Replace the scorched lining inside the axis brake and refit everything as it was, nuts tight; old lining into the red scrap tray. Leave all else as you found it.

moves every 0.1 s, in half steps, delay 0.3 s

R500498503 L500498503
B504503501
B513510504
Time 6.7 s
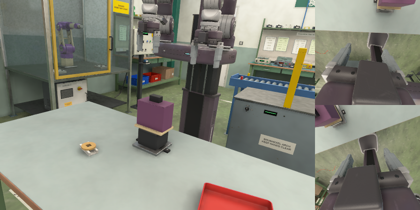C519 R490523508500600501427499568094e502415555 L549528463500600501427500568094e567414499

B526520507
B536528510
B541533511
B542533512
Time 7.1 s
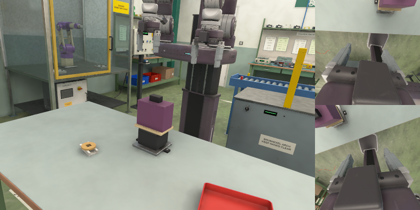C519 R490522503500600500426500567094e501415548 L550527459500600500426500567094e567414492

B537529511
B529523508
B516513504
R500496516
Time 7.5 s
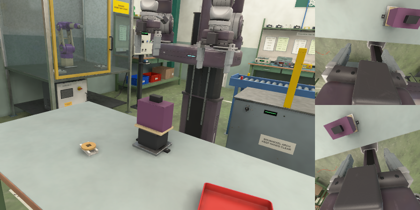C519 R491523474500600502423499564094e500415524 L552529432500600501424499565094e568414471

hold
hold
hold
hold
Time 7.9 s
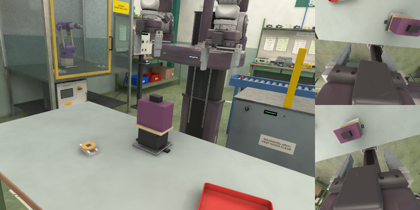C519 R491522471500600501423499564094e501415519 L552528430500600501423500564094e569413466

hold
hold
hold
hold
